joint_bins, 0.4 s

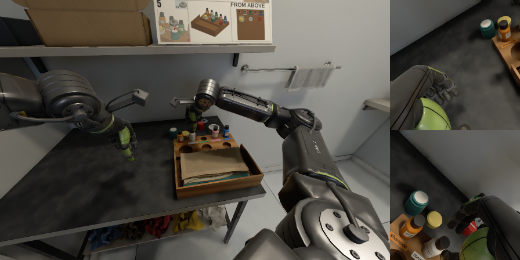R joints 90 63 -72 111 60 -86 58, 518 -312 117, 6 -2 -100, 97 -24 7, 33, tips 15 23 125, 24 70 125, 6 71 125, -10 40 66, -22 39 60. L joints 130 15 -109 101 -79 62 -108, 439 -46 160, -16 -6 -99, -96 25 14, 46, tips 15 -16 124, 21 -77 125, 4 -78 125, -13 -78 122, -28 -80 109. Torso joints 239. Base. Head -33 35. Camera 95 -50 445, 68 -45 -58, -55 -84 0

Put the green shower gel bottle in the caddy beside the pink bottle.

127 127 128 122 126 132 126 87 128 128 128 128 128 128 128 128 128 128 128 128 128 128 128 128 128 128 128 128 128 128 123 128 128 128 128 128 128 128 128 128 128 128 128 128 128 128 128 128 128 128 128 128
